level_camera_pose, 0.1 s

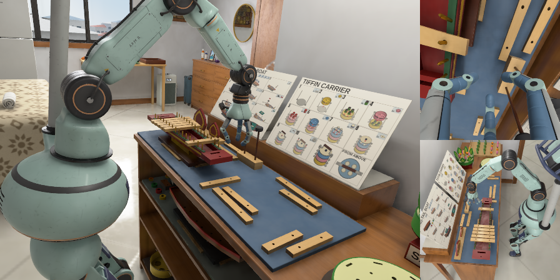R 129 384 1070, 1 100 0, 96 -1 27, 47, tips 0 -32 146, 28 16 147, -27 16 146. Base. Camera 501, 2 34 94, 100 -7 0
R532596518501600500596499527047t500500500i500500500m500500500 B500500500

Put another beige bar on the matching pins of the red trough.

R532584521500600500596500529048
